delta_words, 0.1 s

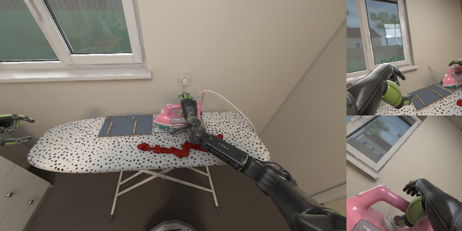R 48 430 547, -15 51 85, -9 -86 51, 71, tips 15 4 124, 22 90 125, 4 89 125, -13 90 122, -28 91 109. L -503 334 286, 62 61 49, 2 62 -79, 29, tips 15 -16 124, 15 -77 125, 6 -44 75, -10 -40 66, -21 -39 59. Base. Head -6 43. Camera 1433, 0 68 73, 100 0 0

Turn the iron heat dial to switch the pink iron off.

R right 1 down 8 close 1t500500500i500500500m500500500r500501500l500500500 L right 0 close 1t500500500i500500500m500500500r500500500l500500500 E499500
